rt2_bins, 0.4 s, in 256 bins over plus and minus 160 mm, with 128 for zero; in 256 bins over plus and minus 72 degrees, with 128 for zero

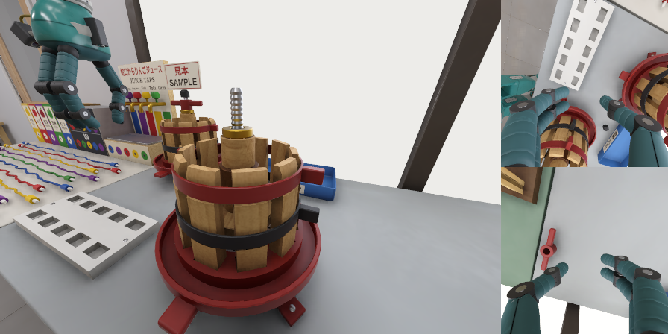R 581 -231 127, -1 0 -100, -48 88 0, 47, tips 0 -33 146, 12 32 146, -12 32 147. L 322 414 218, 0 -1 -100, 90 44 0, 45, tips 0 31 145, 12 -30 147, -12 -31 147. Base. Head 30 23. Camera 189 46 249, 80 46 -38, 49 -87 0

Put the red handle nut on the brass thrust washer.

0 156 71 97 128 127 93 158 128 128 128 128 128 128 128 128 128 128 128 128 128 128 128 164 128 128 128 128 128 128 128 128 128 128 128 128 128 128
